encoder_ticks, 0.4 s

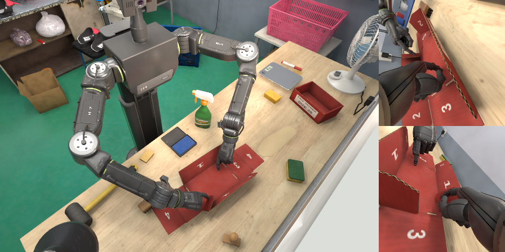R joints 80 43 -99 72 122 -36 -50, 616 -172 31, 8 12 -99, 51 85 14, 0, tips 28 66 79, 24 91 102, 5 34 53, -9 31 49, -19 31 46. L joints 96 28 -121 91 82 -30 -16, 562 63 22, 30 22 -93, -20 97 16, 0, tips 27 -66 79, 24 -92 102, 4 -34 54, -8 -32 50, -18 -32 46. Torso joints 767. Base. Camera 838 -387 919, -47 39 -79, 63 77 0
2955,2534,926,2867,3434,1633,1482,0,28,66,79,24,91,102,5,34,53,-9,31,49,-19,31,46,3141,2363,669,3089,2982,1706,1870,0,27,-66,79,24,-92,102,4,-34,54,-8,-32,50,-18,-32,46,767,0,0,2048

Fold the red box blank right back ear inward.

3016,2597,904,2967,3393,1633,1571,0,28,66,80,25,92,102,5,34,54,-9,32,50,-18,32,46,3135,2339,658,3066,2971,1688,1882,0,27,-66,80,25,-90,103,4,-33,54,-8,-32,50,-18,-32,46,766,0,0,2048
